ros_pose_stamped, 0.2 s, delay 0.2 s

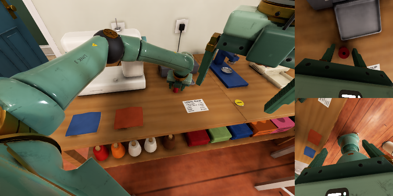R 411 13 329, -1 0 -100, 0 -100 0, 110. L 684 209 25, 32 13 -94, 34 -94 -2, 54. Camera 185 47 488, 54 39 -74, 59 -81 0
right_pose: {position: {x: 0.4113, y: 0.0133, z: 0.3288}, orientation: {x: -1.000, y: 0.000, z: 0.004, w: 0.001}}
right_gripper: {position: 0.1100}
left_pose: {position: {x: 0.6840, y: 0.2095, z: 0.0250}, orientation: {x: -0.970, y: -0.171, z: -0.171, w: 0.038}}
left_gripper: {position: 0.0537}

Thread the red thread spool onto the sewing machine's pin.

right_pose: {position: {x: 0.4113, y: 0.0134, z: 0.3287}, orientation: {x: -1.000, y: 0.000, z: 0.004, w: 0.001}}
left_pose: {position: {x: 0.6850, y: 0.2099, z: 0.0231}, orientation: {x: -0.969, y: -0.170, z: -0.172, w: 0.038}}
